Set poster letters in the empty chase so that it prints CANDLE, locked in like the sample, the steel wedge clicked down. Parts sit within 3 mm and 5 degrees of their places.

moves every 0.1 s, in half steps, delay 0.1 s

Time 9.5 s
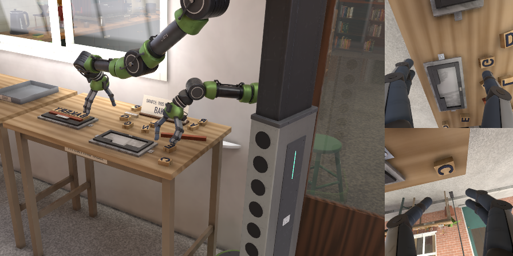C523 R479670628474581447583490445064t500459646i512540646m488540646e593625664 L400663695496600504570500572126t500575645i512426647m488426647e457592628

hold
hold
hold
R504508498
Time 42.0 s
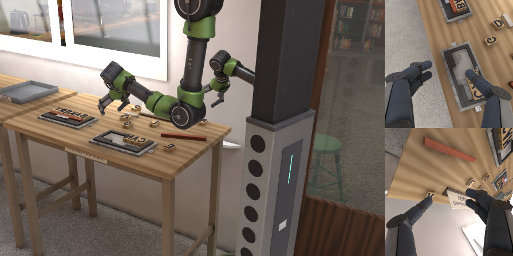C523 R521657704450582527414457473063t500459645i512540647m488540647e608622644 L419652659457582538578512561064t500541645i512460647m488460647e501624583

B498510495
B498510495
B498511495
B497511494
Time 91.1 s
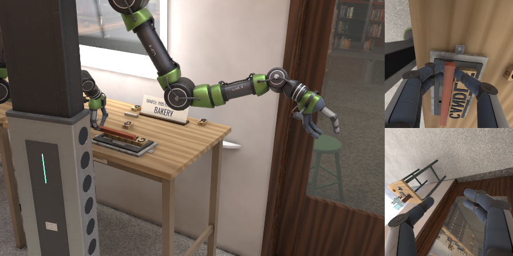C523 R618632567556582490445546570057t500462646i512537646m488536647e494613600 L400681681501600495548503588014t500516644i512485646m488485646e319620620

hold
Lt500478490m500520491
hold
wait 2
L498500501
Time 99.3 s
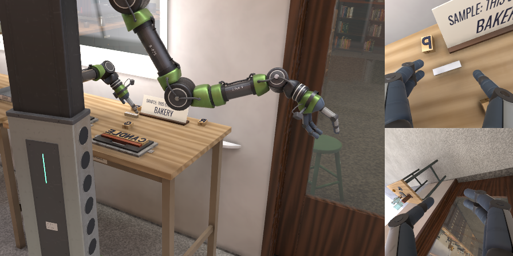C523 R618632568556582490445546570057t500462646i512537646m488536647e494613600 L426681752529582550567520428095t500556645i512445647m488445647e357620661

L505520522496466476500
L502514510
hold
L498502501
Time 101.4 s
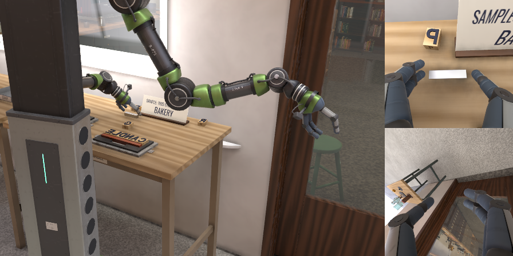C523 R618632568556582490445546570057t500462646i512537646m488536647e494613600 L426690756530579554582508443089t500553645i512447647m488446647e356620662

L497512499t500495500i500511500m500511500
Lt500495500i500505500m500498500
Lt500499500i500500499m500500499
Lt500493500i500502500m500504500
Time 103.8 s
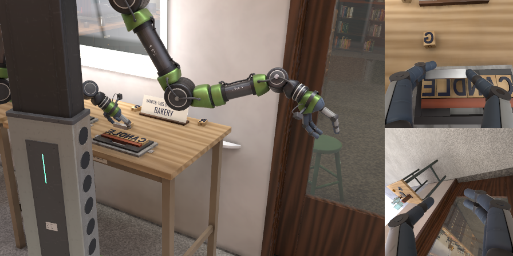C523 R618632567556582490445546570057t500462646i512537646m488536647e494613600 L425679683529579555582509444066t500541645i512468646m488449646e320621623

L496512382t500492499i500500499m500516500
L498516416t500486498i500505499m500520499
L499516451t500485498i500506500m500520499
L498510475i500505500m500520499
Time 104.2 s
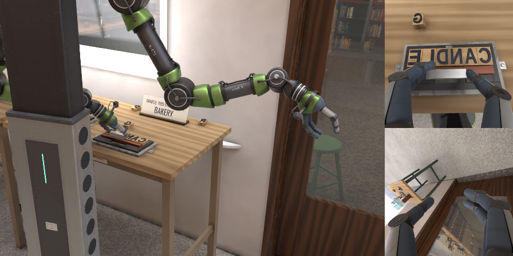C523 R618632567556582490445546570057t500462646i512537646m488536647e494613600 L425681664530578555582508444065t500541645i512468645m488450647e310619631

Lt500487498i500502500m500517499
L498500496t500490499i500498500m500515500
Lt500493500i500495501m500513500
Lt500495500i500494501m500512500
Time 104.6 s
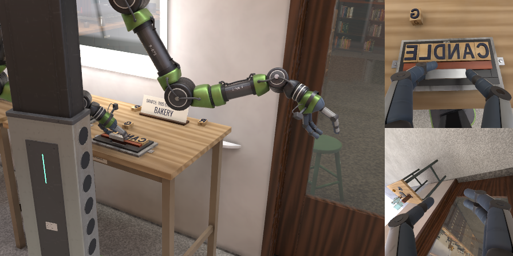C523 R618632567556582490445546570057t500462646i512537646m488536647e494613600 L425682662530579554582508443064t500541645i512470646m488449647e310619632

Lm500511500
Lt500492499i500499500m500516500
Lt500487498i500504499m500519499
L498498501t500485498i500506499m500521499
hold
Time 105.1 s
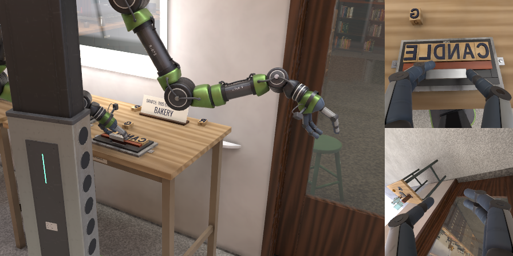C523 R618632567556582490445546570057t500462646i512537646m488536647e494613600 L425683662530579554582508443065t500541645i512467646m488450647e310619632

Lt500487498i500502500m500518499
Lt500489498i500499500m500516499
Lt500492499i500496500m500514499
Lt500495500i500495501m500512500
L497500499t500496500i500494501m500511500
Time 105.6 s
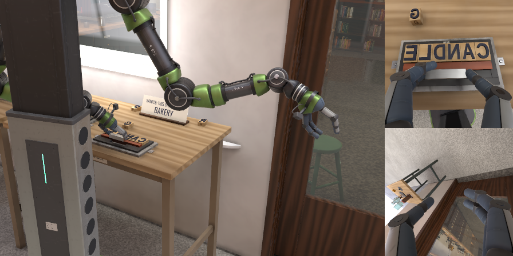C523 R618632567556582490445546570057t500462646i512537646m488536647e494613600 L425682662530579554582508443065t500541645i512469646m488449646e310619632

L497506499504502505500t500495500i500497501m500513500
L497514497506502508500t500490499i500502500m500517500
L499516498509502511500t500485498i500506499m500520499
L499516498506500510500i500506499m500520499
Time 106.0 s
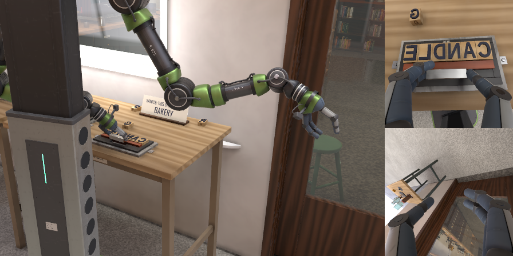C523 R618632567556582490445546570057t500462646i512537646m488536647e494613600 L425684662528578556581511443067t500542645i512466647m488450647e311619633

L503510501505500507500t500485498
L501508502t500488499i500501500m500516500
L501506502t500491499i500497500m500514500
L498508501t500493500i500495501m500513500
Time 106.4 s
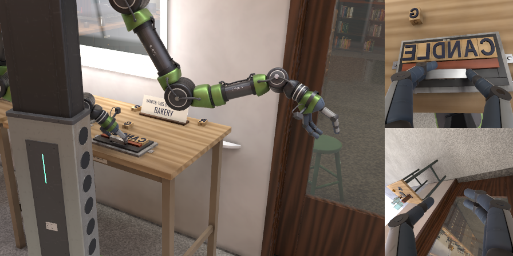C523 R618632567556582490445546570057t500462646i512537646m488536647e494613600 L426686662525578558581516443064t500541645i512470646m488450647e313620634

L499506498t500494500i500495501m500512500
L501504497i500497500
L501502497498500494500t500489498i500502499m500518499
L497504499494500492500i500503499m500515499
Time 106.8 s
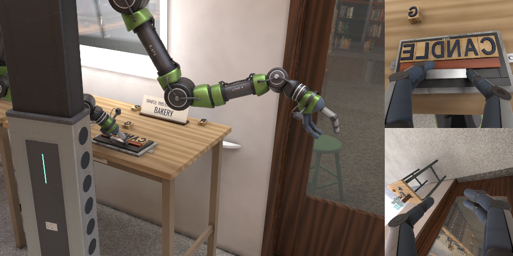C523 R618632567556582490445546570057t500462646i512537646m488536647e494613600 L426687662525578558581516443067t500542646i512466646m488450647e314620634

L496506500493500488500t500497500i500501500m500505500
L494506500493500488500t500502500i500498501m500499500
Lt500504500i500496501m500498500
Lt500505500i500495500m500498500
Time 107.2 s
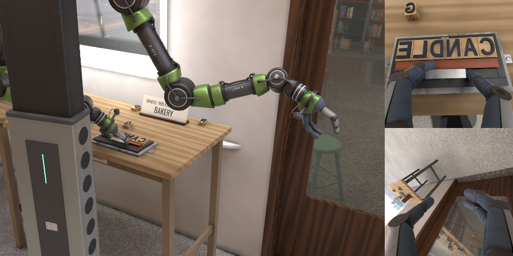C523 R618632567556582490445546570057t500462646i512537646m488536647e494613600 L426688662530578555582509443068t500542645i512467646m488448647e312619633

L498502501t500505500i500494500m500497500
Lt500510500i500484500m500493500
Lt500510500i500486500m500495500
Lt500510500m500499500
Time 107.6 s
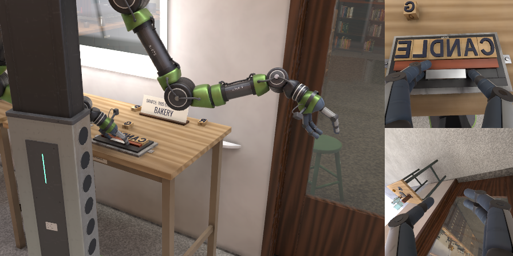C523 R618632567556582490445546570057t500462646i512537646m488536647e494613600 L426688662531578554582507443083t500549645i512455647m488443647e312619632

Lm500503500
hold
L497496499m500504500
L497484499t500501500m500505500
L497474499498500501500t500492500i500509500m500508500
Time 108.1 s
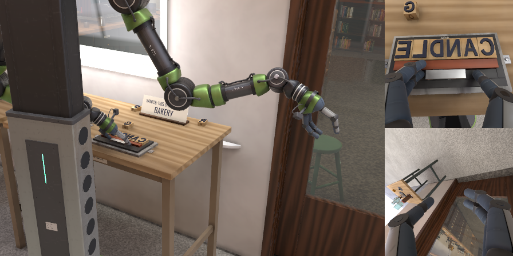C523 R618632567556582490445546570057t500462646i512537646m488536647e494613600 L426688663531578554582507443092t500556645i512449646m488445647e312619632

L498472501493496503500t500488500i500512500m500512500
L496476502483492507500t500488500i500512500m500512500
L496482502474486511500t500488500i500511500m500512500
L496486502464482513500t500488500i500505500m500511500
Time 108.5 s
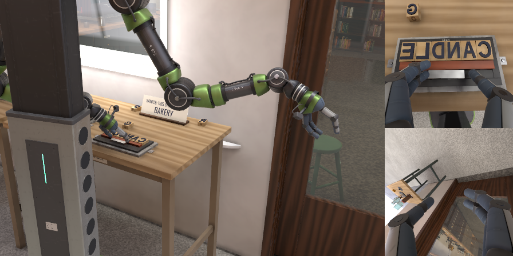C523 R618632567556582490445546570057t500462646i512537646m488536647e494613600 L425685662529581552583507444071t500546645i512459646m488456647e311619632

L496492502455480517500t500495500i500505500m500505500
L496494502449476519500t500495500m500504500
L496498502448476520500i500504500
L494502502449476519500i500501500
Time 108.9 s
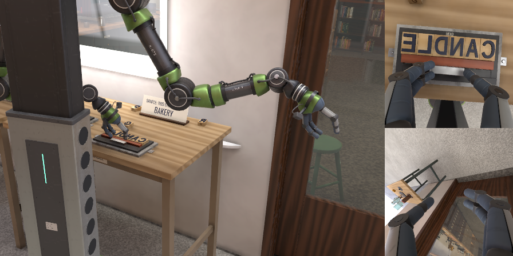C523 R618632567556582490445546570057t500462646i512537646m488536647e494613600 L425683662516593534588502452054t500537645i512466647m488465647e317621629

L494506502451478518500t500495499i500504499m500505499
L494508502459482515500t500499500i500499500m500501500
L496508502470486511500i500499500
L496510500482490508500
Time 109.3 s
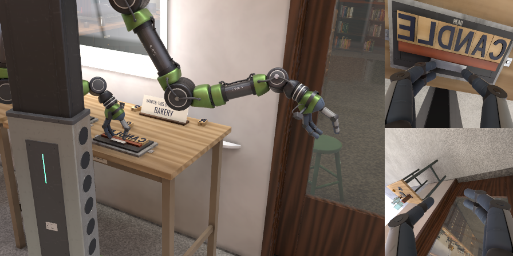C523 R618632567556582490445546570057t500462646i512537646m488536647e494613600 L424684662504600508593500464047t500532645i512469646m488469646e327623629

L497512499t500501500m500499500
L497516499
L498518501
L497520499
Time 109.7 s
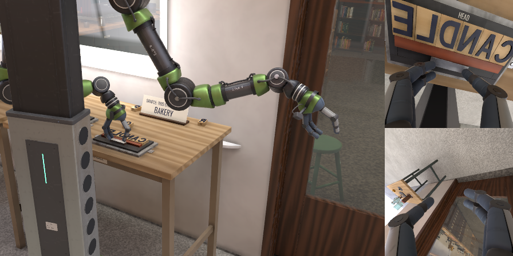C523 R618632568556582490445546570057t500462646i512537646m488536647e494613600 L424686662500600500595500468049t500534645i512467646m488467647e330623630

L497524499
L496530500t500501501
L496532500t500502501
L496534500i500503502
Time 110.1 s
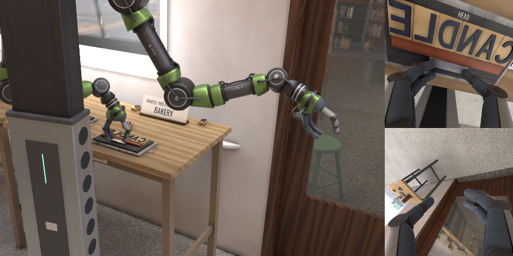C523 R618632567556582490445546570057t500462646i512537646m488536647e494613600 L424687662501600500595500468049t500532645i512465645m488467647e330623630

L494534500t500504501
Lt500505502
Li500505503
Lt500506502
Li500506503
L494530500t500507502i500506503
